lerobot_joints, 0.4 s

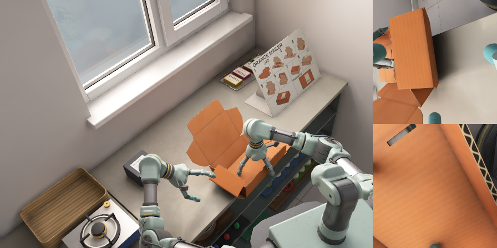R joints 68 14 -63 75 114 -133 -42, 557 -82 17, -4 -2 -100, -81 59 2, 142, tips 0 -83 147, 71 40 146, -71 41 146. L joints 57 39 -37 79 148 -123 24, 516 188 117, -18 -72 -67, -64 60 -48, 118, tips 0 67 147, 58 -33 147, -58 -33 147. Torso joints 264. Base. Camera -311 405 1291, 70 -17 -70, -35 -93 -13
{"right_j1.pos": 67.7, "right_j2.pos": 14.2, "right_j3.pos": -63.5, "right_j4.pos": 75.2, "right_j5.pos": 113.8, "right_j6.pos": -133.5, "right_j7.pos": -41.8, "right_grip.pos": 100, "right_thumb_x.pos": 0.0, "right_thumb_y.pos": -82.6, "right_thumb_z.pos": 146.6, "right_index_x.pos": 70.8, "right_index_y.pos": 40.5, "right_index_z.pos": 146.5, "right_middle_x.pos": -71.0, "right_middle_y.pos": 41.3, "right_middle_z.pos": 146.3, "left_j1.pos": 57.2, "left_j2.pos": 38.8, "left_j3.pos": -37.3, "left_j4.pos": 78.8, "left_j5.pos": 148.1, "left_j6.pos": -122.9, "left_j7.pos": 23.9, "left_grip.pos": 83, "left_thumb_x.pos": 0.0, "left_thumb_y.pos": 66.9, "left_thumb_z.pos": 146.7, "left_index_x.pos": 57.8, "left_index_y.pos": -33.3, "left_index_z.pos": 146.9, "left_middle_x.pos": -57.6, "left_middle_y.pos": -33.5, "left_middle_z.pos": 147.0, "t1.pos": 263.9, "forward.pos": 0.0, "left.pos": 0.0, "turn_left.pos": 0.0}

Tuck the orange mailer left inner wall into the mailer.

{"right_j1.pos": 67.2, "right_j2.pos": 13.2, "right_j3.pos": -64.0, "right_j4.pos": 72.3, "right_j5.pos": 114.1, "right_j6.pos": -133.8, "right_j7.pos": -42.7, "right_grip.pos": 94, "right_thumb_x.pos": 0.0, "right_thumb_y.pos": -75.1, "right_thumb_z.pos": 149.6, "right_index_x.pos": 69.8, "right_index_y.pos": 41.0, "right_index_z.pos": 146.7, "right_middle_x.pos": -62.9, "right_middle_y.pos": 34.7, "right_middle_z.pos": 149.4, "left_j1.pos": 55.0, "left_j2.pos": 35.9, "left_j3.pos": -33.5, "left_j4.pos": 66.5, "left_j5.pos": 153.1, "left_j6.pos": -126.4, "left_j7.pos": 17.1, "left_grip.pos": 83, "left_thumb_x.pos": 0.0, "left_thumb_y.pos": 66.7, "left_thumb_z.pos": 146.7, "left_index_x.pos": 57.8, "left_index_y.pos": -33.2, "left_index_z.pos": 146.8, "left_middle_x.pos": -58.2, "left_middle_y.pos": -34.1, "left_middle_z.pos": 146.9, "t1.pos": 263.3, "forward.pos": 0.0, "left.pos": 0.0, "turn_left.pos": 0.0}
